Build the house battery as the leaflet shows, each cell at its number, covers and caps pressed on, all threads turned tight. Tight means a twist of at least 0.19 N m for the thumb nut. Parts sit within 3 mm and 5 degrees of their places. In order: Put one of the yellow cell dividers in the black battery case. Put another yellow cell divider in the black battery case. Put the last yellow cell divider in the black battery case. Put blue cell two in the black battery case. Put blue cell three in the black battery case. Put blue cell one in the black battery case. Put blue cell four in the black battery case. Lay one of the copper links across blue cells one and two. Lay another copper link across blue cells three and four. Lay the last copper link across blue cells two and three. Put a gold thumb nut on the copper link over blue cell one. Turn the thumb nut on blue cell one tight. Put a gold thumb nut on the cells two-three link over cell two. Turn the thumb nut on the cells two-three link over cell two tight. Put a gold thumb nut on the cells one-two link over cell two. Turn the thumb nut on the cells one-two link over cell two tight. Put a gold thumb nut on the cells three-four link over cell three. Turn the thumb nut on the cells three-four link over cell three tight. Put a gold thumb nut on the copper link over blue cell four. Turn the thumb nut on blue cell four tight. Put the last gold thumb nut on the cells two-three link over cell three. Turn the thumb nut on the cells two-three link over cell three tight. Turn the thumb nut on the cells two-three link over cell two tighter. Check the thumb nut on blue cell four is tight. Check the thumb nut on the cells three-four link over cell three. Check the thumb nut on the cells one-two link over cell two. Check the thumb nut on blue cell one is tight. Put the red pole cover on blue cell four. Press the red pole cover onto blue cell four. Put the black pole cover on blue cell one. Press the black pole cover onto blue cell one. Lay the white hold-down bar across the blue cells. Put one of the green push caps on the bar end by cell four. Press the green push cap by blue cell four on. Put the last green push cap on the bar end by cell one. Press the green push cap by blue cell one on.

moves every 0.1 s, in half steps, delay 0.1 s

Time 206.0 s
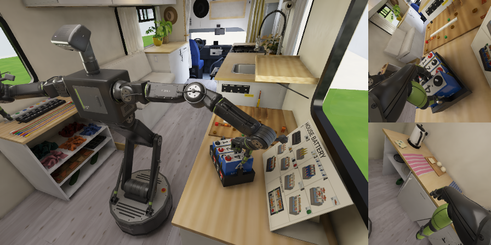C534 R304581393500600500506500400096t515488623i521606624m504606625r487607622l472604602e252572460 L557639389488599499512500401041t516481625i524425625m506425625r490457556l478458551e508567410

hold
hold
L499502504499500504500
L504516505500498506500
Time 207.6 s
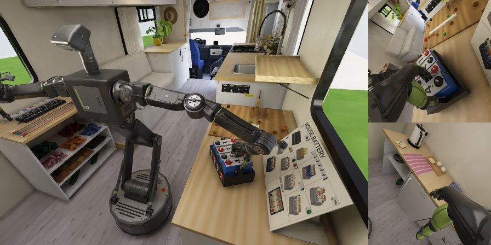C534 R303581393500600500506500400096t515488623i521606624m504606625r487607622l472604602e252572460 L557645390485599499514501401042t516482625i524425625m507425625r490457556l478458551e507579407

Lt500511499i500489500m500489500r500501502l500501501
Lt500509500i500492500m500492500r500502506l501502505
Lt499505500i500497500m499497500r500501504l500502503
L498498501t499500500r500501503l501502505
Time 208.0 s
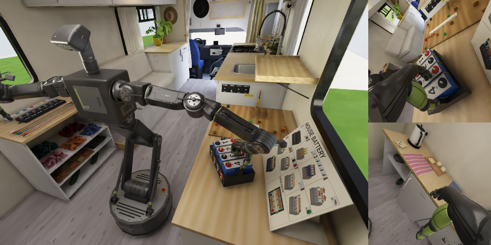C534 R304581393500600500506500400096t515488623i521606624m504606625r487607622l472604602e252572459 L557645390485599499514501401061t516491624i524416625m507416625r490459559l478459554e507578407

Lr500501505l500500503
hold
Lt500499500r500500504l500500502
hold
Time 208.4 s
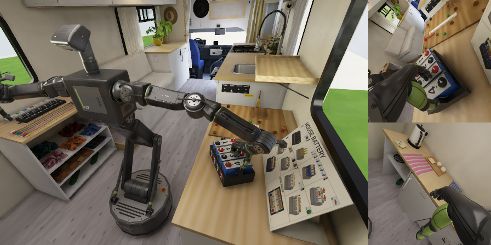C534 R304581393500600500506500400096t515488623i521606624m504606625r487607622l472604602e252572459 L557645390485599498514501401059t515491624i524417625m506417625r490460565l478460558e507578407

L497494503
L496488501t499499500l501500501
L498466501
L499436503t499499500
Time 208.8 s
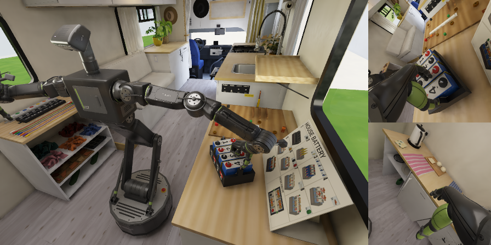C534 R304581393500600500506500400096t515488623i521606624m504606625r487607622l472604602e252572459 L557644389485599498514501401058t516490624i524417625m506417625r490460566l479460559e507577408

L498434505l500501501
L495464504
hold
hold
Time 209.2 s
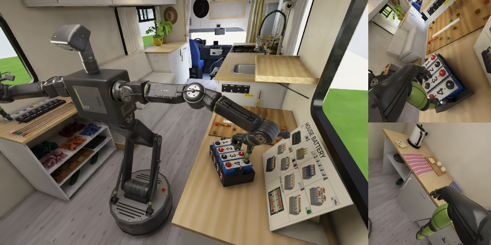C534 R303581393500600500506500400096t515488623i521606624m504606625r487607622l472604602e252572459 L557634390485599498514500401058t515490624i524417625m506417625r490460566l478461560e508569409

hold
hold
L499496503
Lt500503501i499496501m500505498
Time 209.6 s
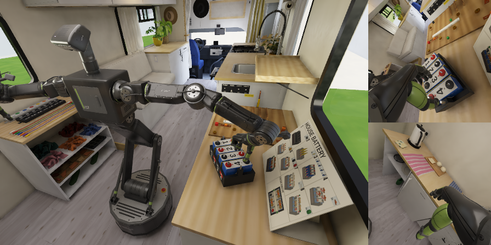C534 R304581393500600500506500400096t515488623i521606624m504606625r487607622l472604602e252572459 L557634389485599498514500401058t515490624i524417625m506417625r490460566l478461560e508569409

Lt500509501i496489501m499519489
Lt500517500i494482500m499536468
Lt500518498i493483497m500532460
Lt501513497m501518463
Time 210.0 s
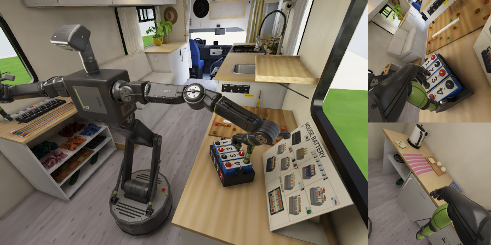C534 R304581393500600500506500400096t515488623i521606624m504606625r487607622l472604602e252572459 L557634390485599498514500401065t515506625i518399625m505452596r490460566l478461560e508569409

hold
hold
Lt500501500m500500497
hold
L498492501t499484502i499515502
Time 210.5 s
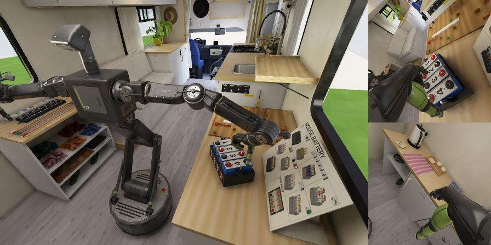C534 R304581393500600500506500400096t515488623i521606624m504606625r487607622l472604602e252572459 L557634390485599498514500401072t515512623i516395623m506456575r490460566l478461560e508569409

L498476501t500482502i500519502
L497460503t500485501i500517501
L497444503t500489500i500512500
L497438503t500488500i500512500
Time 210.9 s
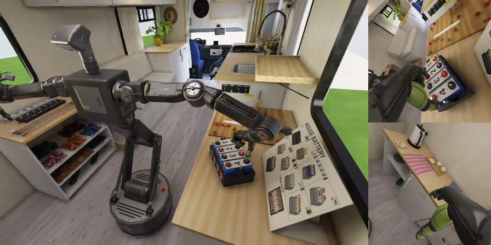C534 R304581393500600500506500400096t515488623i521606624m504606625r487607622l472604602e252572459 L557626389485599498514501401043t515494625i515415625m506456574r490460566l478461560e508564410

L498442501t500487500i500512500
L498458501t500489500i500505500
L499478503t500498500i500504500
Lt500498500
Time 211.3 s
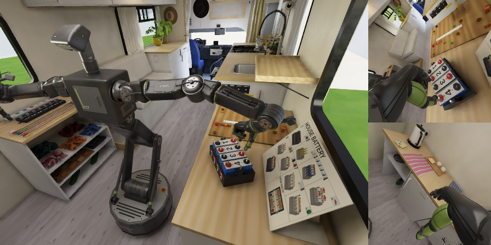C534 R304581393500600500506500400096t515488623i521606624m504606625r487607622l472604602e252572459 L557617389485599498514500401025t515481625i515425625m506456574r490460566l478461560e507561410

Lt500496499i500507499l500500499
Lt500499500i500501500l501500500
Lt500492499i500508499m500500499l501500499
Lt500500501i500498500m500500501l501500500
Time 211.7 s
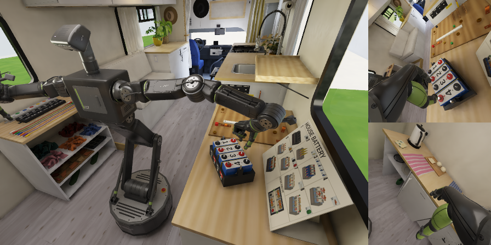C534 R304581393500600500506500400096t515488623i521606624m504606625r487607622l472604602e252572459 L557618389485599498514500401020t515478624i516430625m506457574r490460566l479461559e508561410

L498500501t500501500m500500501
Lt500503500m500500501
hold
L499498503
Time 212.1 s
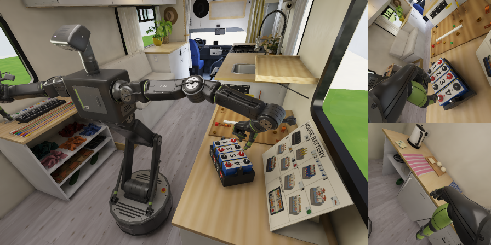C534 R304581393500600500506500400096t515488623i521606624m504606625r487607622l472604602e252572459 L557618389485599498514500401022t515479624i516428625m506457575r490460566l479461559e507561410

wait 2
B497501504
B486502515
B472504529
B459506543
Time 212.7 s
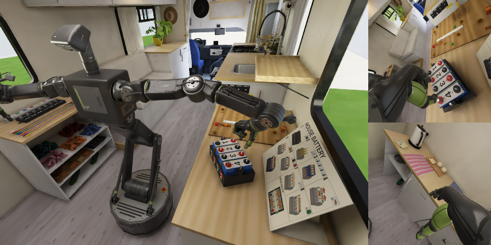C534 R307582392500600501509501400096t515488623i521606624m504606625r487607622l472604602e255572459 L560618396485599499517501401022t515479624i516428625m506457575r490460566l479461559e513562421

B451507551
B448507554
B451506550
B459505542
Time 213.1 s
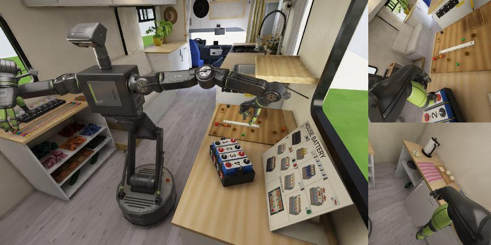C534 R327580402499600500522500402096t515488623i521606624m504606625r487607622l472604602e264572458 L578618439485599495530500405022t515479624i516428625m506457575r490460566l479461559e524562451

B471504531
B486502516
hold
hold
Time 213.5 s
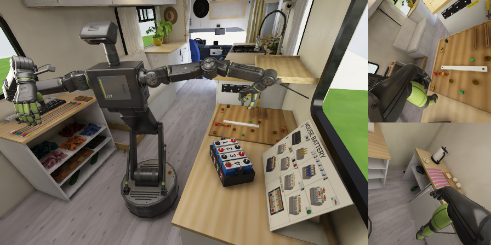C534 R339580410499600499531499405096t515488623i521606624m504606625r487607622l472604602e272572458 L585618471486599493539500408022t515479624i516428625m506457575r490460566l479461559e531562477

hold
hold
hold
hold
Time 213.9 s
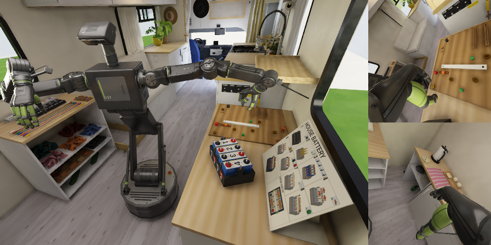C534 R337581406500600500531500405096t515488623i521606624m504606625r487607622l472604602e271572458 L584618467486599495539501408022t515479624i516428625m506457575r490460566l479461559e531562476

hold
hold
hold
L491508505501508497500
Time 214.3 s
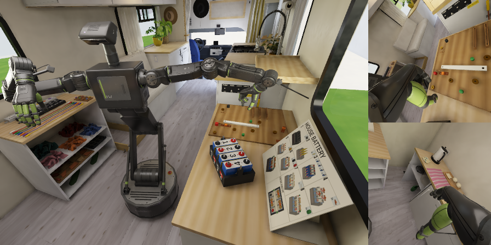C534 R338581408500600500531500405096t515488623i521606624m504606625r487607622l472604602e271572458 L584618469486599494539500408022t515479624i516428625m506457575r490460566l479461559e531561476

L485524518501514496500
L480536533501518496500e491446533
L473550544502526495500
L467560550502532495500
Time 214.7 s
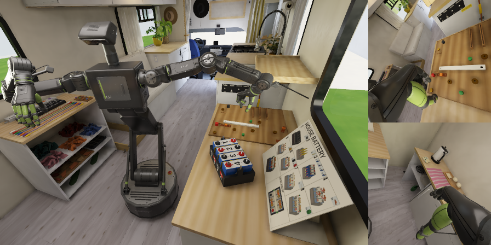C534 R338581407500600500531500405096t515488623i521606624m504606625r487607622l472604602e271572458 L582625473488599497527500404022t515479624i516428625m506457575r490460566l479461559e529551483

L463566552502534493500
L462566554501536491500
L463568556501536491500
L464568558499536492500
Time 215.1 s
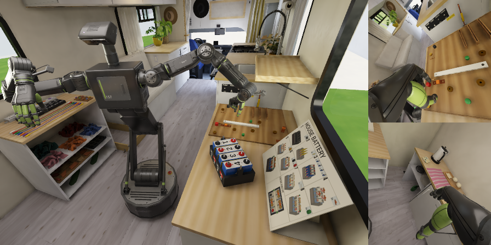C534 R338581407500600500531500405096t515488623i521606624m504606625r487607622l472604602e272572458 L575639484494600501501501400022t515479624i516428625m506457575r490460566l479461559e526543489

L465566557499536492500
L467562555500532494500
L470552545500526494500
L476538534499520496500
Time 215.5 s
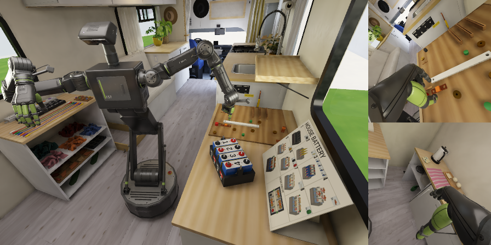C534 R338581408500600500531500405096t515488623i521606624m504606625r487607622l472604602e272572458 L569653495499600501478501402022t515479624i516428625m506457575r490460566l479461559e525541489

L488516515499510498500
hold
hold
hold
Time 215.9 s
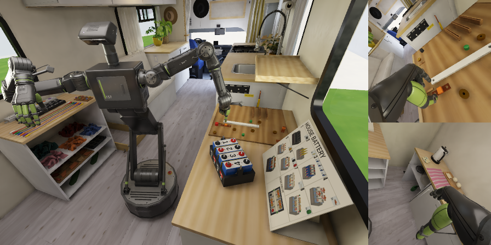C534 R338581408500600500531500405096t515488623i521606624m504606625r487607622l472604602e272572458 L566658499500600501469501405022t515479624i516428625m506457575r490460566l479461559e526542488

hold
hold
L500498500
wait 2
L500526500500502500500
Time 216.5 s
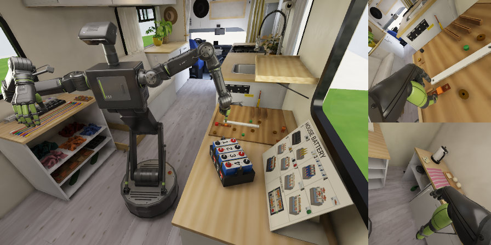C534 R338581408500600500531500405096t515488623i521606624m504606625r487607622l472604602e272572458 L566658499500600501469501405022t515479624i516428625m506457575r490460566l479461559e526542488

L499552498499504498500
L499554498
L500540500
L498522501
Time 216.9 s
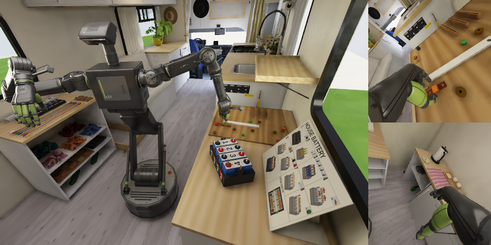C534 R338581408500600500531500405096t515488623i521606624m504606625r487607622l472604602e272572458 L566667499501600501468501405022t515479624i516428625m506457575r490460566l479461559e528549486

L498508501
L498502501500500500500
hold
hold
